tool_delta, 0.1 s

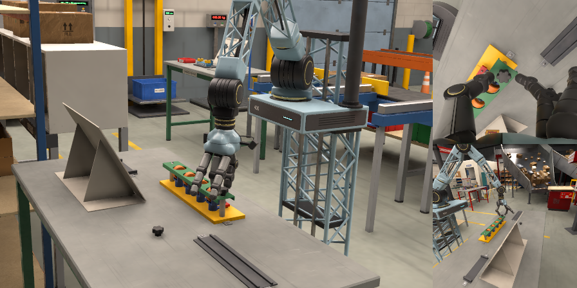R 35 533 1513, 0 100 0, -44 0 -90, 44, tips 0 -34 176, 30 124 157, 0 32 178, -30 124 157. Base. Camera 645, 1 26 97, 100 -3 0

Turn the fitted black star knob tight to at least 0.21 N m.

R501500500500501444499t500500500i500500500m500500500r500500500 B500500500
